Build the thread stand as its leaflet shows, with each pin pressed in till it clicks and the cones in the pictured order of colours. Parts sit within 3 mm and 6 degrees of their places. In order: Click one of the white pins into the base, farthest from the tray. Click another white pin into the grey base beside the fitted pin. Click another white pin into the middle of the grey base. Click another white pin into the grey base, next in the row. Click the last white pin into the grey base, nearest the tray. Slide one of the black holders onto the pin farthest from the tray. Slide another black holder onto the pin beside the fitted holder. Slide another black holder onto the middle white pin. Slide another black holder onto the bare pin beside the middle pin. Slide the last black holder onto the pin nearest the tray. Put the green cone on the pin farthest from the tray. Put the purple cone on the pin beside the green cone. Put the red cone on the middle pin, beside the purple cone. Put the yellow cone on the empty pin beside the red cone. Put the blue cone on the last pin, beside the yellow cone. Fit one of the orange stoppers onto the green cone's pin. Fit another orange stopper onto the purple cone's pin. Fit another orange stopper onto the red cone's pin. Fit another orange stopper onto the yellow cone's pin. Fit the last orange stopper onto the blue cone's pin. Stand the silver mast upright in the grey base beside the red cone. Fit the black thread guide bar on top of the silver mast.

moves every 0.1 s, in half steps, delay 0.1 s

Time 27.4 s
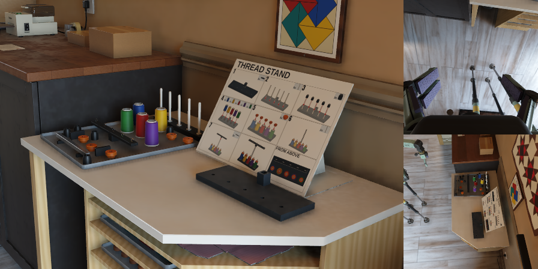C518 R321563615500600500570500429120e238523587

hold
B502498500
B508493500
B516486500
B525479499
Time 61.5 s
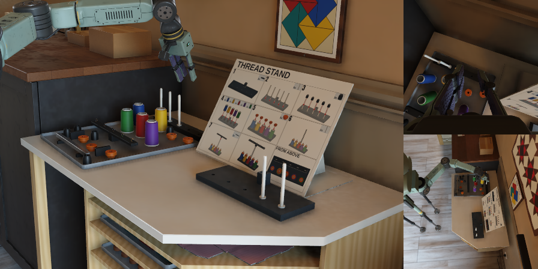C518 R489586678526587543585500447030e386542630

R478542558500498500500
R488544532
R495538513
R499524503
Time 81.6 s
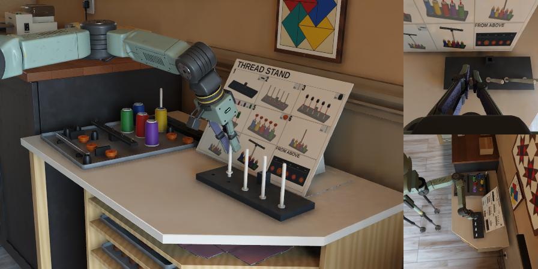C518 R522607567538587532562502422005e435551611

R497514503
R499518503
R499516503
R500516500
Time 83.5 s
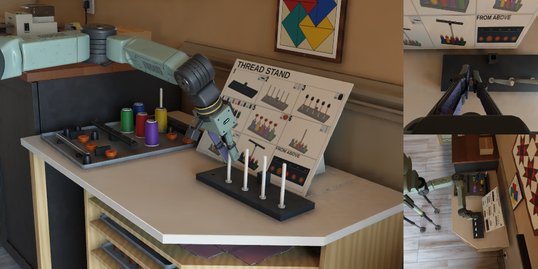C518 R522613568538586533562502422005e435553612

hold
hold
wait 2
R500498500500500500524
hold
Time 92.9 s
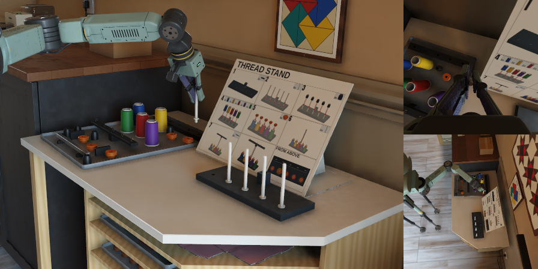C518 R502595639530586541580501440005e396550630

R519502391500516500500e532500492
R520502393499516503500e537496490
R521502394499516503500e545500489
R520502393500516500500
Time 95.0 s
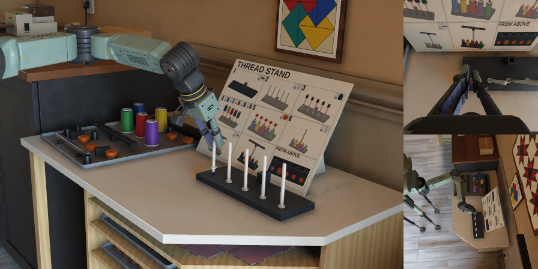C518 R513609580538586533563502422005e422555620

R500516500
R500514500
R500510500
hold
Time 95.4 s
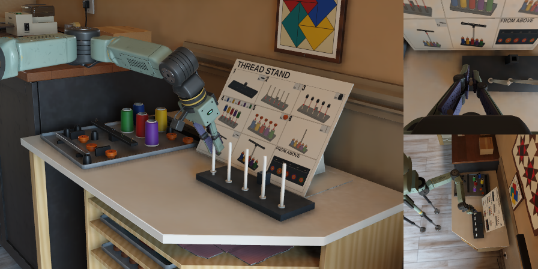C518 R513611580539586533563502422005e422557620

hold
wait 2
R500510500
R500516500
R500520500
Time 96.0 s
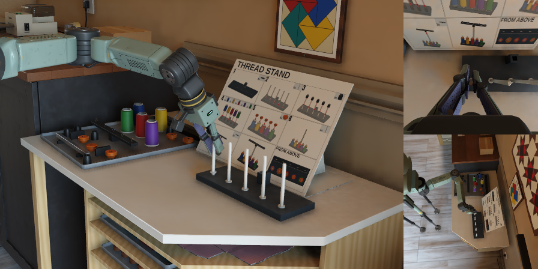C518 R513612580539586533563502422005e422557620

R500524500
hold
hold
R500506500
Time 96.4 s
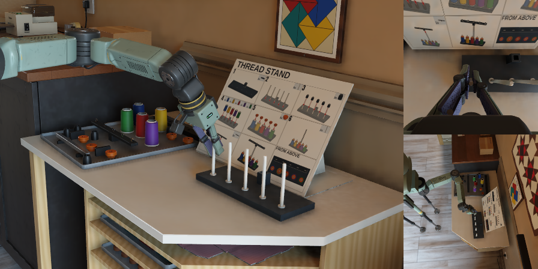C518 R513613580539586533563502422005e422557620

R500498500
hold
hold
hold
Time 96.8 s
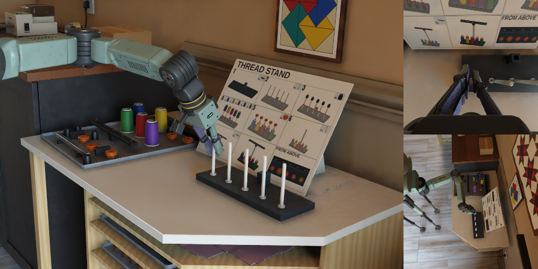C518 R513613580538586533563502422005e422557620

hold
hold
R500498500500500500536
hold
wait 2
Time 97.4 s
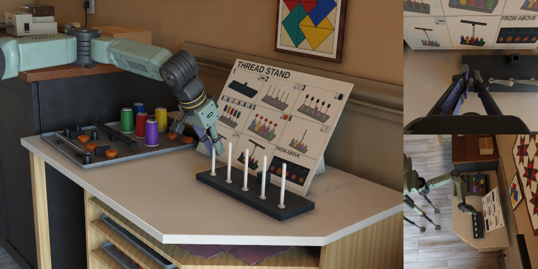C518 R513613580539586533563502422016e422557620

hold
hold
hold
hold
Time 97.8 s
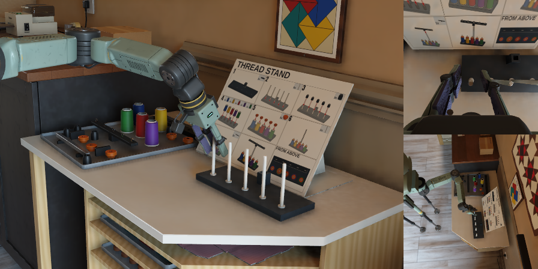C518 R513613580538586533563502422042e422557620

R498486501
R498464501e500490500
R496438500498498501500
R490416498495494502500
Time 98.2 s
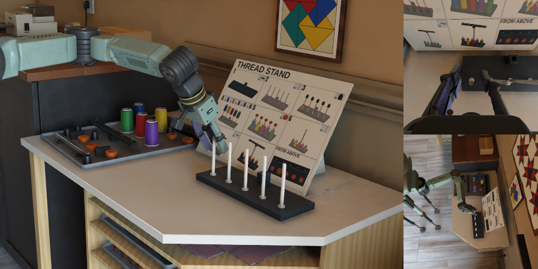C518 R512607580538586533563502422042e422554620

R474410496494490505500
R456416495490486507500
R436444494488482508500
R417482491486478508500e461470515
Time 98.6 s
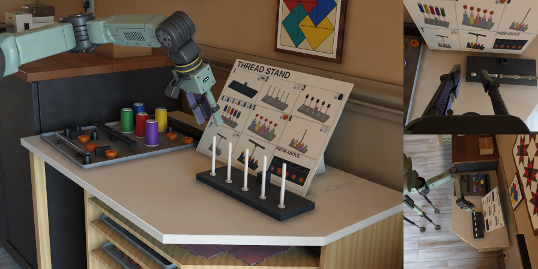C518 R505589579533590530569499428042e418545621

R405510494484478509500e446482522
R399524504485478511500e433486526
R398532513485478511500e420486527
R397534520483476512500e412504528
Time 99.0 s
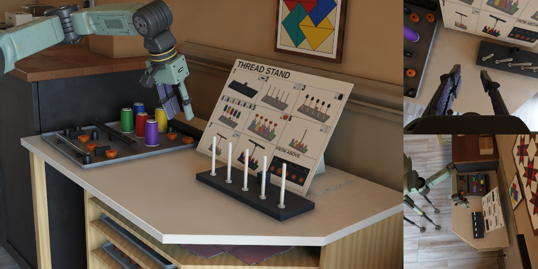C518 R484591578522594525580497440042e404541627

R399532528483476510500
R399532534483476510500
R401532538483476512500
R404532541485478511500
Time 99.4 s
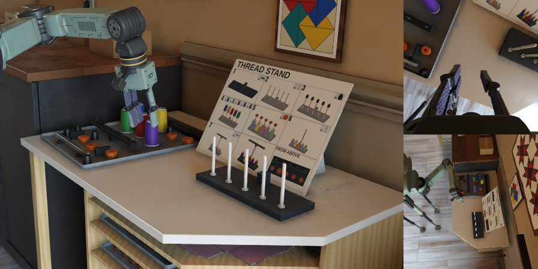C518 R462598584513598516590496456042e381547631

R403532543485476511500
R404530545483476510500
R410532544484480509500
R412538544489484509500e393540471
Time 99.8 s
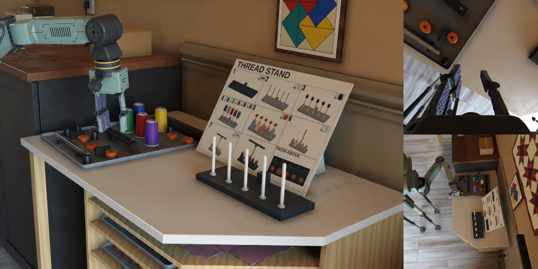C518 R441604594504600505596497473042e354555628

R429542536494488507500e414536470
R450550526497492503500
R472548515
R487540506
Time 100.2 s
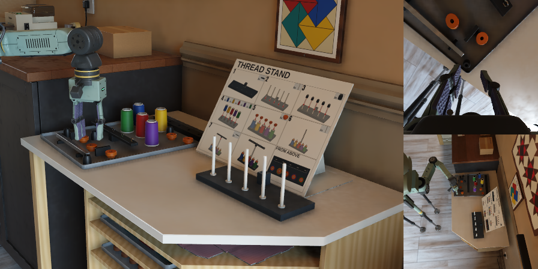C518 R427615601501600500598500480042e339562623

R496526502
R500512500498500501500
hold
R500500500500500500500
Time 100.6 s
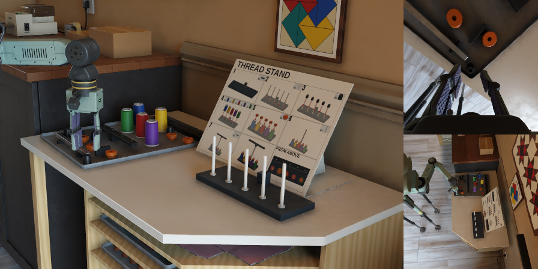C518 R426619601500600500598500480042e338564622

hold
hold
R500510500500500500494
R501522502
R501526502
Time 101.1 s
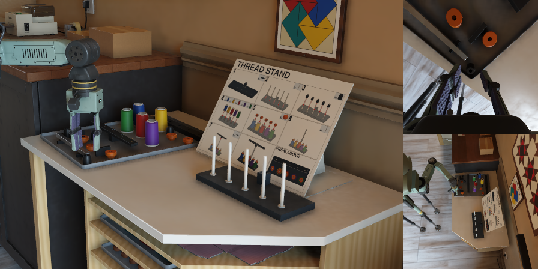C518 R426621601500600500598500480038e338565622

R500526500
R498524501
R500522500
R500512500
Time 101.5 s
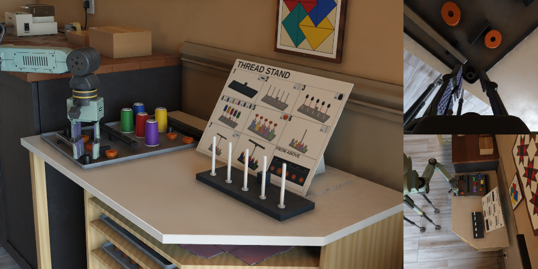C518 R426627602500600500598500480036e338567621

R500504500
hold
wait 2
R500500500500500500464
hold
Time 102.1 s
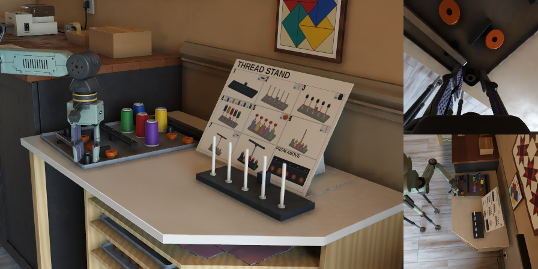C518 R426628602500600500598500480036e338567621

hold
hold
hold
hold
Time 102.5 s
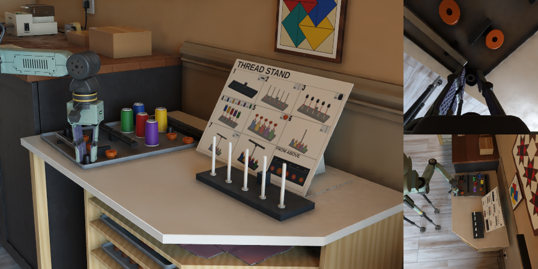C518 R426628602500600500598500480022e338567621

hold
hold
R502488499
R507464497
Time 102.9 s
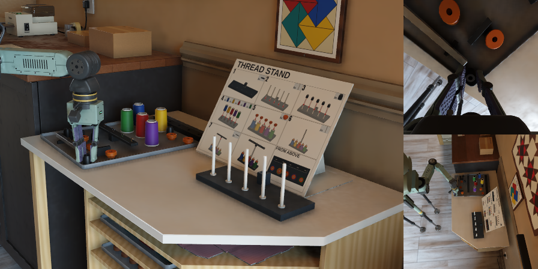C518 R426627602500600500598500480022e338567622

R526448484500502500500e537482519
R552444470500504500500e571480532
R575450458501508502500e606480540
R586462453500510500500e618478535
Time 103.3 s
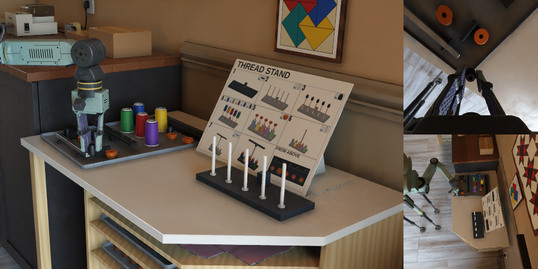C518 R434616597500600500598500478022e353562628

R591470448500512500500e623478526
R591470448499516498500e625480514
R592470446499518498500e622480504
R591470448499518498500e617480496
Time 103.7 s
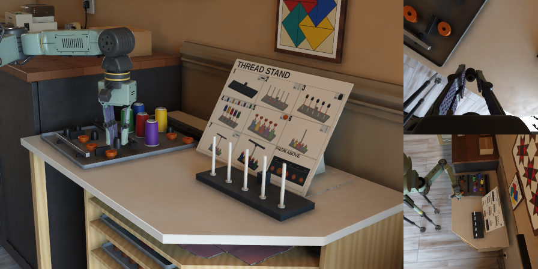C518 R454609586499600500595501467022e381557632

R592470450499518498500e615480488
R591472448499518498500
R589470449501518497500
R589470449501518497500
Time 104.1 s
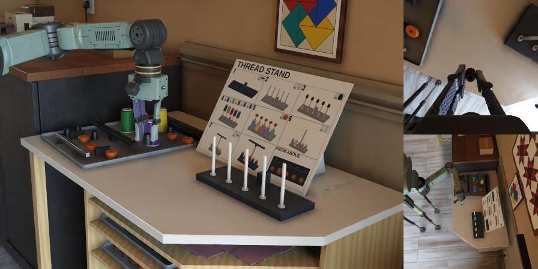C518 R475602574499600500589501455022e406552627

R593470448499518498500
R593472448499518498500
R593470448499518498500
R594470449501518497500
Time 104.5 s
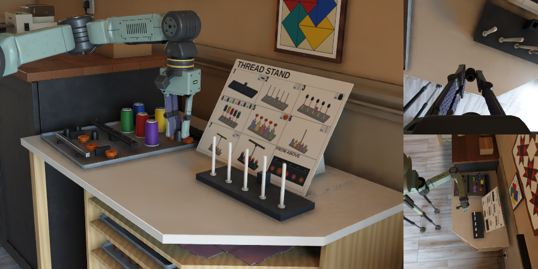C518 R495596563499600500582500443022e427547617

R592470450501518497500
R588470452501516497500
R590470451501516497500
R594470449501518497500
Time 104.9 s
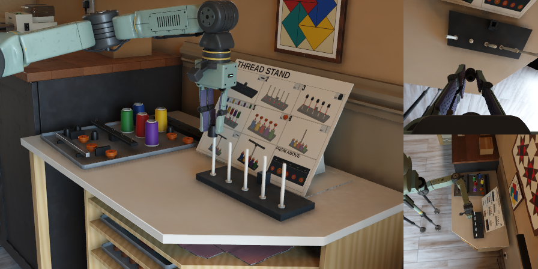C518 R515589552499600500574501433022e445542601

R594472449499518498500
R594472449501516497500
R589476454501512497500
R585482455501508497500
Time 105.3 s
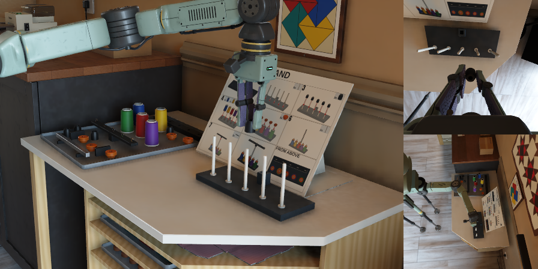C518 R535582540499600500565501424022e459538578

R573500463
R550524475503502497500
R530538489
R515540500
